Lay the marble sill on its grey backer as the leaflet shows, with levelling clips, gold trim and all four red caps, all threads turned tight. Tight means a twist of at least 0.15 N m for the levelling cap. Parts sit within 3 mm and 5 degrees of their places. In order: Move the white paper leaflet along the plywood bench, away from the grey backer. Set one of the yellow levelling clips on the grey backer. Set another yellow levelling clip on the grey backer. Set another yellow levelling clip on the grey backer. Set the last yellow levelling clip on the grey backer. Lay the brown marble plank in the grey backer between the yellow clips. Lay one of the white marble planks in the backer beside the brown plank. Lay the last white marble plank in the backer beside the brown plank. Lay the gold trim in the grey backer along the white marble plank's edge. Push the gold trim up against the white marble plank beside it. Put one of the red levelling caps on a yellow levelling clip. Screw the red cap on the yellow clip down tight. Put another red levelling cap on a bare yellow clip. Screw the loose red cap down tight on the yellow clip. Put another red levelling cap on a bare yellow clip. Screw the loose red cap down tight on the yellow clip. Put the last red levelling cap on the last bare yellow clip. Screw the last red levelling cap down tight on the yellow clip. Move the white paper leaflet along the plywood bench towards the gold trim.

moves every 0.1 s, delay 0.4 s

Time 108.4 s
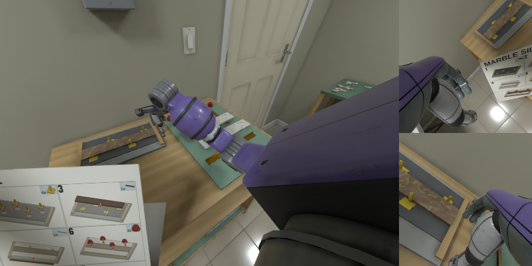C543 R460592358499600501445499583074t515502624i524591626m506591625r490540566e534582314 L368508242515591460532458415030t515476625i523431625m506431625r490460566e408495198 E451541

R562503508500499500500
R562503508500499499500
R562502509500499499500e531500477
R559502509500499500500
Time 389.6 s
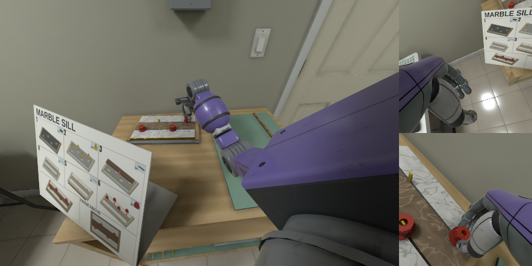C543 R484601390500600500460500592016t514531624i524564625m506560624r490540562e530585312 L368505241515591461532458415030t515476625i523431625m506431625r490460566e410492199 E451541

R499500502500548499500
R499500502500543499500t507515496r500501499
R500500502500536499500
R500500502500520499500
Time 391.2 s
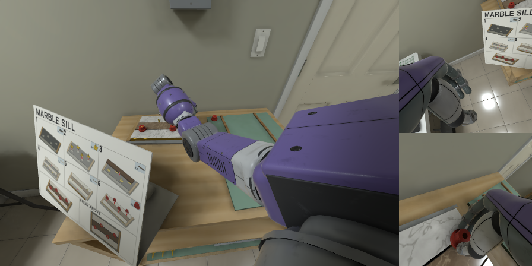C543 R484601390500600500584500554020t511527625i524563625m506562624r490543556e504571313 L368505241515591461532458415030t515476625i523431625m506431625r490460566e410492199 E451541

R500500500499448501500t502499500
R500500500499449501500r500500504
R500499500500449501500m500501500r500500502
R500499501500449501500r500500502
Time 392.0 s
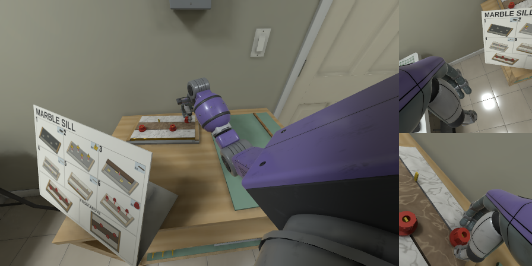C543 R484601390501600500445500584035t515522624i524572625m507571625r490541565e533583313 L368505241515591461532458415030t515476625i523431625m506431625r490460566e410492199 E451541

R500499500499466501500
R500499501500471500500
R500499500500478500500
R500499500500489500500
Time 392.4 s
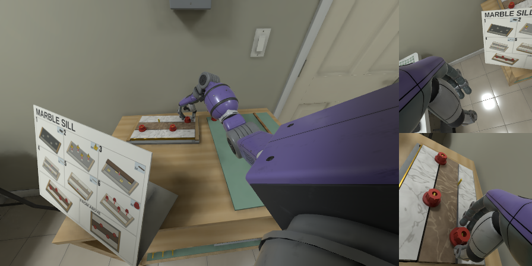C543 R484601390501600500403501524035t515522624i524572625m506572625r490541566e535571322 L368505241515591461532458415030t515476625i523431625m506431625r490460566e410492199 E451541

R500500500500497500500
hold
hold
R500502499501501500500t500505500i500494500m500494500
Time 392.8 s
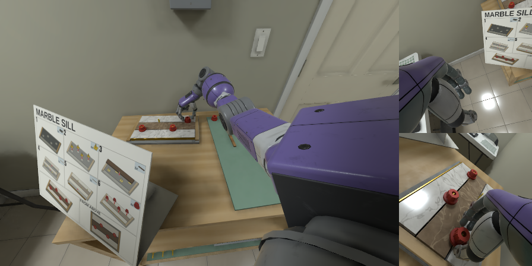C543 R484600390500600500402500480035t515522624i524572625m506572625r490541566e528555329 L368505241515591461532458415030t515476625i523431625m506431625r490460566e410492199 E451541

R500503499501502500500t500511500i500489500m500489500
R501502499500504500500t500503500i500499500m500499500
R500500500500507500500t501507499i500497499m500497499r500500498
R501501500500512500500t501506498r500500497
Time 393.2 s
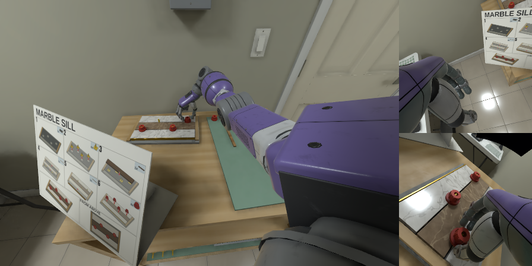C543 R484600390500600500403500478035t515522624i524572625m506572625r490541566e527553330 L368505241515591461532458415030t515476625i523431625m506431625r490460566e410492199 E451541

R500501500500519500500t501509498i499494499m500494498r500500497
R500501500500531500500t501508498r500500497
R500501500500543500500t501508498i499494499m500496499r500500497e515542477
R500501500500549501500t502509498m500496499r500500497
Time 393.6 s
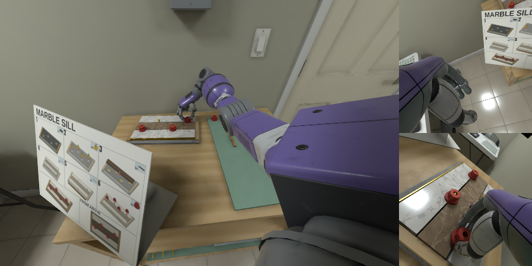C543 R484601390500600500402500482023t515528624i524566625m506567626r490541566e529558328 L368505241515591461532458415030t515476625i523431625m506431625r490460566e410492199 E451541

R500501500500552501500t502511497i499493498m499495499r500500497
R499501500500553500500t502512497i499493498r500501497
R499501500500554500500i499492498e481519482
R499501501500554500500
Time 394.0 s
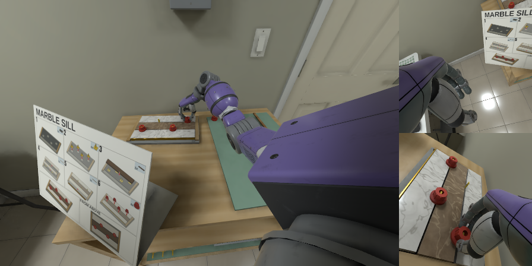C543 R484601390501600500402501519017t514532623i524565625m506563624r490541562e536572322 L368505241515591461532458415030t515476625i523431625m506431625r490460566e410492199 E451541

R499501501500553500500r500501498
R500501501500552499500
R500501501500553499500
R500501501500554499500
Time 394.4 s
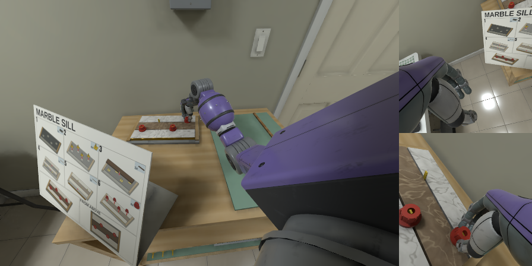C543 R484601390500600500451500587016t514532624i524564625m506562625r490541558e534584313 L368505241515591461532458415030t515476625i523431625m506431625r490460566e410492199 E451541

R500501501500553499500
R500501501500549499500
R500501501500544499500
R500501501500535499500t505514496i499495498r500501500
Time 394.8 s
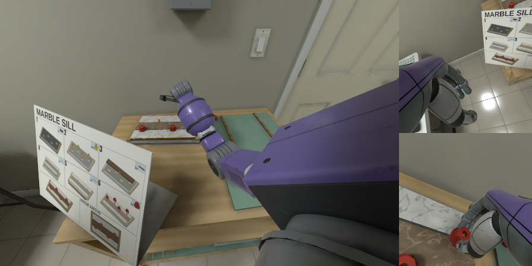C543 R484602390499600500528500596016t514531624i524563625m506561624r490542556e518583310 L368505241515591461532458415030t515476625i523431625m506431625r490460566e410492199 E451541

R500501501500519500500
R501501501499506500500
hold
R501501501
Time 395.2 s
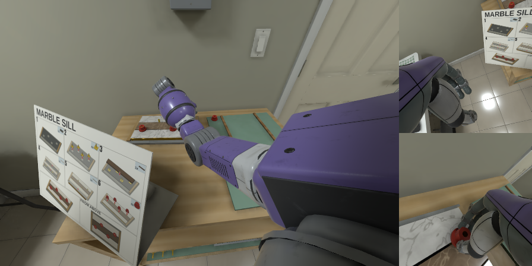C543 R484602390499600501584500553016t513531624i524562625m505561624r490542556e503569313 L368505241515591461532458415030t515476625i523431625m506431625r490460566e410492199 E451541

R501500501t503508498i499496499m500498499
R501498501499497499500t500501500i500499500m500499500
R500498501499490499500t500499500i500501500m500501500
R500498501499478500500t500499500i500502500m500502500
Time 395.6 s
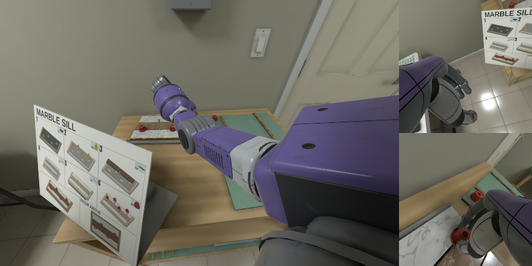C543 R484602390500600501592500538016t513531624i524563625m505561624r490543556e499562316 L368505241515591461532458415030t515476625i523431625m506431625r490460566e410492199 E451541

R500499500499464500500t500499500i500503500m500503500
R500500500499451500500t500499500i500503500m500503500e535541488
R500500500499443500500t501494499i500506500m500507500r500499503
R500500500499440501500t501493499m500507500r500499505
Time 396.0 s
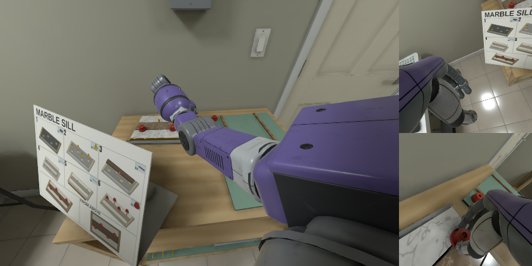C543 R484601390501600501590499544019t513529624i524563625m505562625r490543556e500564315 L368505241515591461532458415030t515476625i523431625m506431625r490460566e410492199 E451541

R500500500499441501500t501495500m501505501r500499505
R500499500500440501500i500502501m501503501r500499505
R500499500500440501500t501500501r500499504
R500499500499440501500i500501500r500498504
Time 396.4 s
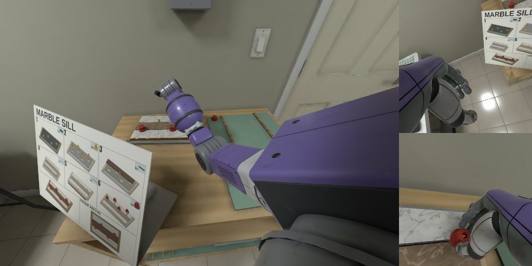C543 R484601390501600499543500590025t513526624i524567625m505566625r490543557e514581310 L368505241515591461532458415030t515476625i523431625m506431625r490460566e410492199 E451541

R500499501498441502500
R500499501499441502500
R500499501499445502500
R500498501499455502500
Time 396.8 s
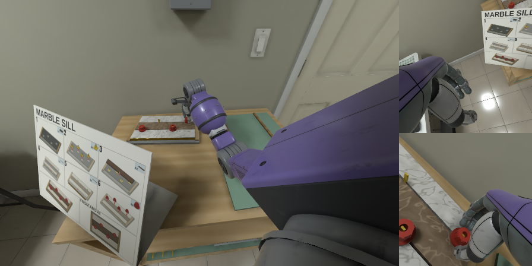C543 R484601390502600500457501590036t514521624i524571626m506572625r490541563e531584312 L368505241515591461532458415030t515476625i523431625m506431625r490460566e410492199 E451541

R501498500499466501500
R500499500500469500500
R500499500500475500500
R500499500500487501500
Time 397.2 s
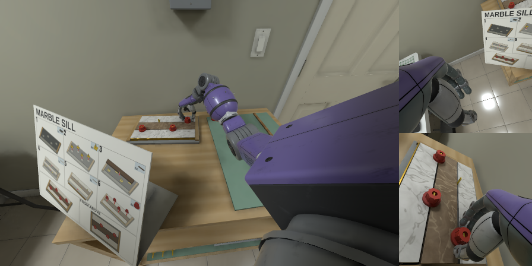C543 R483601390502600500404501527035t515521625i524572625m506572625r490540566e535572322 L368505241515591461532458415030t515476625i523431625m506431625r490460566e410492199 E451541

hold
hold
hold
R500501500500501499500t500506500i500495500m500495500
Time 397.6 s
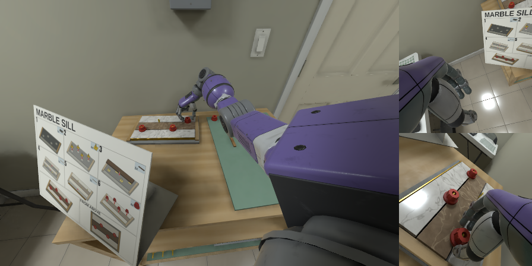C543 R484601390501600500402500482035t515521625i524572625m506572625r490540566e528556329 L368505241515591461532458415030t515476625i523431625m506431625r490460566e410492199 E451541

R501502500500503499500t500512500i500490500m500489500
R501501500500505500500t500504499i500499500m500498499
R500501501500507500500t500508498i499497499m500496498r500501499
R500501501500511500500t500499500i500496500m500499500r500500501e505519492
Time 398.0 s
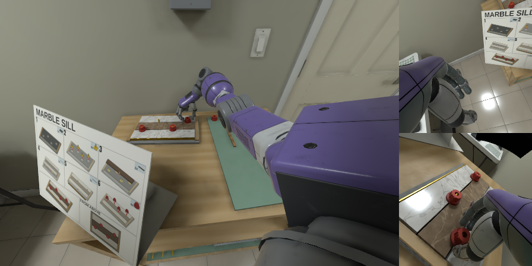C543 R484601390500600500402500478035t515521625i524572625m506572625r490540566e527554329 L368505241515591461532458415030t515476625i523431625m506431625r490460566e410492199 E451541

R500501500500518500500t500498501i500496501m500501501r500500501
R500501500500531500500t500499500i500502500m500501500
R500501500501543500500t501506498i499500499m500498499r500500499
R500501500501549500500t501512497i499497498m500495498r500500497
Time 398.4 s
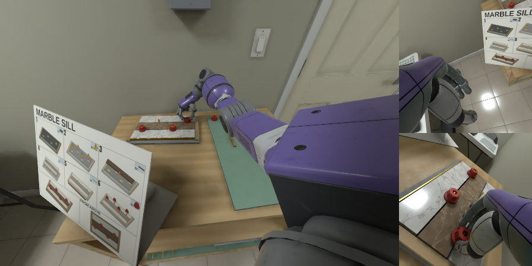C543 R484601390501600500401501487021t515530624i524566625m506566624r490540565e529558328 L368505241515591461532458415030t515476625i523431625m506431625r490460566e410492199 E451541

R500501499500552500500t501514496i499494498m499493498e501533476
R499500499500552500500t501511497i499494498r500500497
R499500500500553500500i499493498r500500497
R499500501501553500500t502511497m500497499r500500497
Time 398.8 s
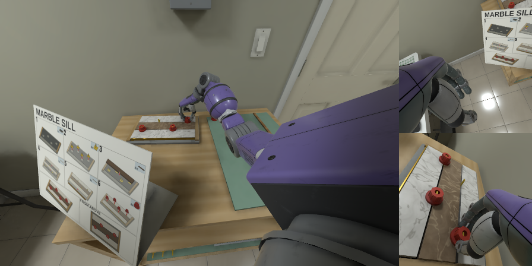C543 R484602390501600500407501537019t515531624i524565625m507565625r490540566e535573321 L368505241515591461532458415030t515476625i523431625m506431625r490460566e410492199 E451541

R499500501501554500500r500500497
R499500501501553500500r500500497
R499500501500554499500
R499500502500553499500i499495499r500501498
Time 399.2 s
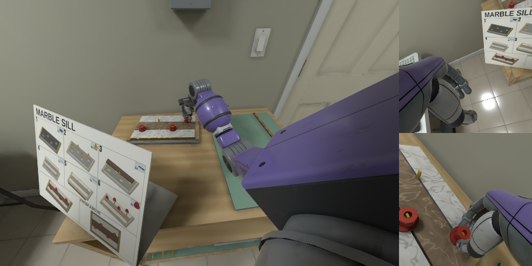C543 R484602390500600499460501592016t514532623i524565625m506562624r490540562e532584313 L368505241515591461532458415030t515476625i523431625m506431625r490460566e410492199 E451541

R500500502500553499500
R500500502500548499500t504513496r500501498
R500500501500542499500t505514496r500501499
R500500501500535499500r500501499
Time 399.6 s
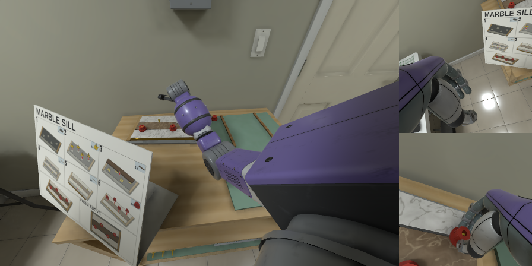C543 R484602390500600500528500596016t514531624i524564624m506562624r490540559e518583310 L368505241515591461532458415030t515476625i523431625m506431625r490460566e410492199 E451541

R500500501500520499500r500501499
Rr500501499
R501500502
hold
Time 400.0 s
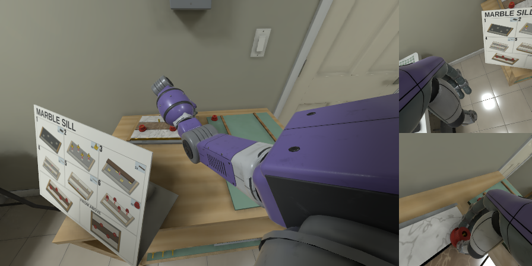C543 R484602390500600500588500548016t513531624i523563625m506562624r490542557e502569313 L368505241515591461532458415030t515476625i523431625m506431625r490460566e410492199 E451541

hold
R501498502499498500500t504509498i500497499m500499500
R501497502499494500500t501502500i500499500
R501497502499482500500t500499500i500501500m500501500
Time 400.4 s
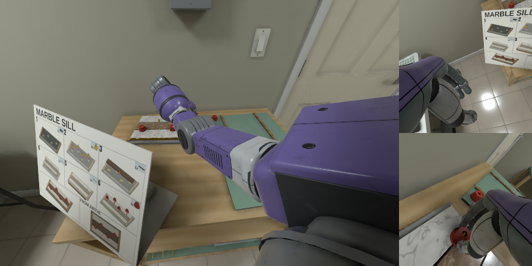C543 R484602390500600501593499538016t513531624i523563625m506562624r490543556e499562315 L368505241515591461532458415030t515476625i523431625m506431625r490460566e410492199 E451541

R501498501499468500500t500499500i500502500m500502500
R501499500499454500500t500499499i500503500m500503500
R500500500499444500500t500499499i500503500m500503500
R500500500499441500500t500495499i500506500m500506500r500499503e544530492
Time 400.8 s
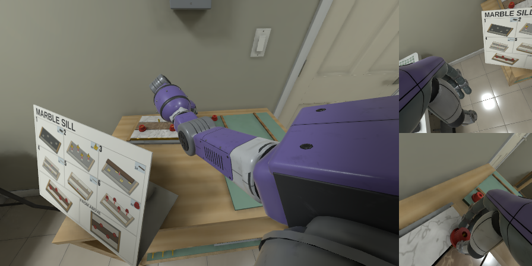C543 R484601390500600500590500544018t513529624i523563625m506562624r490543556e500563315 L368505241515591461532458415030t515476625i523431625m506431625r490460566e410492199 E451541

R500500500499440500500t501494500m500506500r500499505
R500500500499440501500t502495501m500505501r500499505
R499500499499440501500t502498501r500499506
R499499500500439501500i500501501r500499505
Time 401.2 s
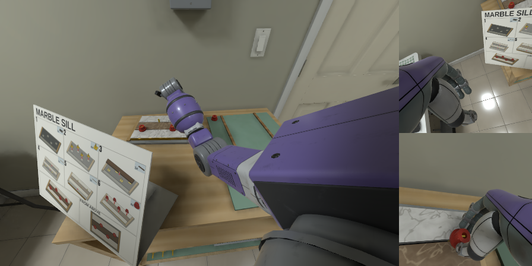C543 R484601390500600499541500591024t513526624i523566625m506565624r490543556e511580310 L368505241515591461532458415030t515476625i523431625m506431625r490460566e410492199 E451541

R500499500500440501500m500501500r500499504
R500499500499439502500
R500499501499442502500r500500501
R500499501499450502500
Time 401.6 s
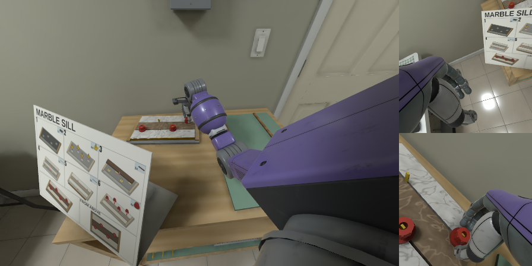C543 R484601390501600499456501590035t515521624i523571625m506571625r490541563e528585311 L368505241515591461532458415030t515476625i523431625m506431625r490460566e410492199 E451541

R500499500499460501500
R500499500500466501500
R500499500500474501500
R500499500500486500500
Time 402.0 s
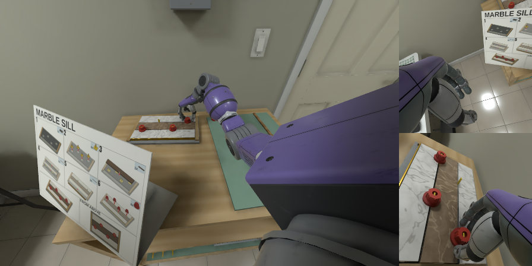C543 R484602390501600500403501526035t515521624i523572626m506572625r490540565e535574320 L368505241515591461532458415030t515476625i523431625m506431625r490460566e410492199 E451541

R500499500
hold
R501500500500500500500
hold
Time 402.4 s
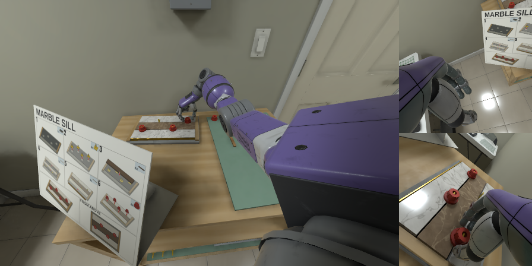C543 R484601390500600499402500482035t515521624i523572626m506572625r490541566e529558328 L368505241515591461532458415030t515476625i523431625m506431625r490460566e410492199 E451541

R500500500
Rt500505500i500494500m500496500
R500501500500502500500t500511500i500489500m500490500
R500502500500503501500t500503500i500498500m500499500
